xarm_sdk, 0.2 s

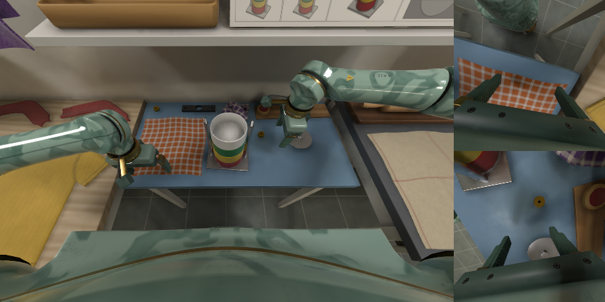R 467 -193 72, 5 1 -100, 100 -3 5, 79. L 345 249 46, -1 0 -100, -5 100 0, 110. Base. Camera 160 0 505, 48 0 -88, -1 -100 0
right.set_servo_cartesian([466.8, -192.6, 71.9, 177.2, -0.4, 88.5])
right.set_gripper_position(610)
left.set_servo_cartesian([345.4, 248.8, 45.5, 179.9, -0.3, -177.2])
left.set_gripper_position(850)
base.move(0.0, 0.0, 0.0)

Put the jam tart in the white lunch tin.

right.set_servo_cartesian([509.9, -182.9, 63.4, 175.3, -0.5, 89.0])
right.set_gripper_position(579)
left.set_servo_cartesian([345.3, 248.7, 45.6, 179.9, -0.3, -177.2])
base.move(0.2, 0.0, 0.0)
